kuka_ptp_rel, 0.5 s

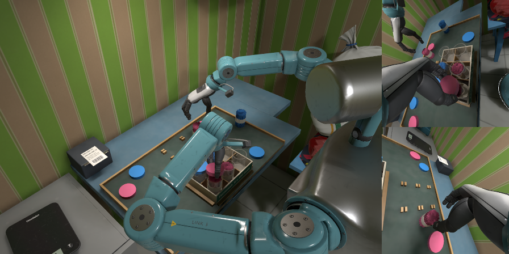R joints 106 29 -100 75 97 -48 0, 637 -104 135, 0 0 -100, 71 71 0, 52, tips 15 13 124, 21 81 126, 4 80 125. L joints 83 31 -67 123 69 -91 40, 412 59 135, -16 16 -97, -69 69 22, 52, tips 15 -13 124, 21 -80 125, 4 -80 125. Torso joints 258. Base. Camera 35 558 824, 53 -55 -64, -73 -68 -2

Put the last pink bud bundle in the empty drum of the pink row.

R: PTP_REL {A1 -2.05, A2 -0.18, A3 -0.44, A4 0.03, A5 -1.61, A6 1.88, A7 0.44}
R: GRIP(52.2)
L: PTP_REL {A1 -1.19, A2 -0.20, A3 -1.31, A4 -0.59, A5 -1.28, A6 0.29, A7 -0.36}
L: GRIP(36.7)
L: SET_thumb({thumb_x -1.0, thumb_y -0.5, thumb_z -0.7})
